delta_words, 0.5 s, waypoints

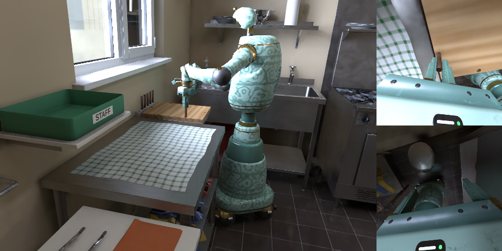R 57 513 2185, 0 100 0, 26 0 97, 110. L -4 446 1593, -3 100 3, 63 0 78, 14. Base. Camera 1413, 1 34 94, 100 -3 0

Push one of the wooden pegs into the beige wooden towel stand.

R right 0 tipaway 0 L up 6 tipaway 0 close 1 B500500500
